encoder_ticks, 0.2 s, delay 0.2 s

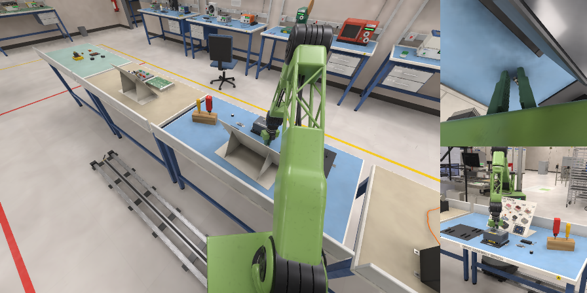R joints 15 55 110 -2 15 154, 791 -201 -7, 0 -1 -100, 21 -98 0, 16. Torso joints 816. Base. Camera 20 189 852, 67 -5 -74, -8 -100 0
2222,2677,3295,2031,2222,3802,16,816,0,0,2048

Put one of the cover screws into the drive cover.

2222,2677,3296,2031,2220,3801,0,816,0,0,2048
